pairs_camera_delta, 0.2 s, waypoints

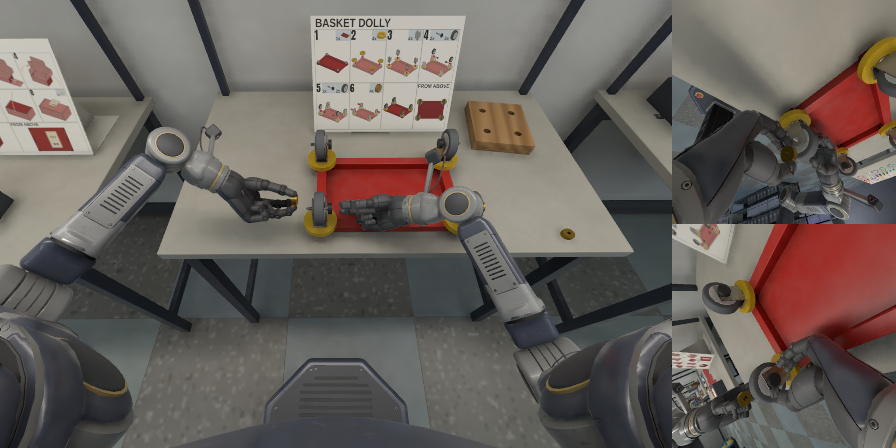R 22 -39 627, -100 2 -1, -1 4 100, 31, tips 15 24 125, 24 69 125, 6 70 125, -10 40 66, -21 39 59. L -97 -51 596, 99 10 1, 7 -59 -80, 20, tips 15 -28 125, 24 -62 125, 7 -63 125, -10 -43 56, -22 -42 51. Base. Head 0 57. Camera 598, 0 -54 -84

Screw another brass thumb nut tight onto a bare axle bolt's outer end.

R: position x=-1 y=+3 z=+4 rotation rx=-0.4 ry=+0.2 rz=-0.2 grip=+1 thumb thumb_x=+0 thumb_y=+0 thumb_z=+0 index index_x=+0 index_y=+0 index_z=+0 middle middle_x=+0 middle_y=+0 middle_z=+0 ring ring_x=+0 ring_y=+0 ring_z=+0 little little_x=+0 little_y=+0 little_z=+0 | L: position x=-8 y=+10 z=+20 rotation rx=-4.1 ry=-0.3 rz=-5.2 grip=-15 thumb thumb_x=+1 thumb_y=-13 thumb_z=-4 index index_x=-1 index_y=+5 index_z=-2 middle middle_x=+0 middle_y=+8 middle_z=-3 ring ring_x=+0 ring_y=+0 ring_z=+0 little little_x=+1 little_y=+1 little_z=+0 | base forward=+0 left=+0 turn_left=+0.0
